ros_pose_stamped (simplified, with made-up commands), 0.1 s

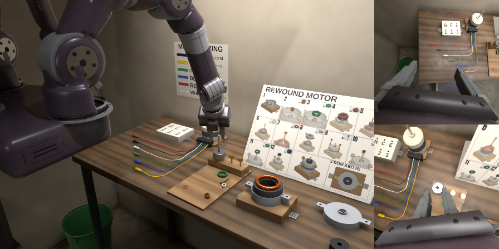R 532 -220 142, 46 21 -86, 41 -91 0, 29. L 401 256 293, 48 -12 -87, -22 -98 1, 94. Base. Camera -279 -745 571, 72 58 -37, 61 -79 -5
right_pose: {position: {x: 0.5319, y: -0.2198, z: 0.1420}, orientation: {x: -0.944, y: -0.201, z: -0.256, w: 0.055}}
right_gripper: {position: 0.0289}
left_pose: {position: {x: 0.4011, y: 0.2564, z: 0.2930}, orientation: {x: 0.960, y: -0.105, z: 0.256, w: 0.032}}
left_gripper: {position: 0.0940}
base: {forward: 0.0000, left: 0.0000, turn_left: 0.000}

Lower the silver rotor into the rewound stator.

right_pose: {position: {x: 0.5397, y: -0.2165, z: 0.1261}, orientation: {x: -0.944, y: -0.201, z: -0.256, w: 0.055}}
right_gripper: {position: 0.0220}
left_pose: {position: {x: 0.4017, y: 0.2566, z: 0.2928}, orientation: {x: 0.960, y: -0.105, z: 0.256, w: 0.032}}
base: {forward: 0.0001, left: -0.0001, turn_left: 0.000}
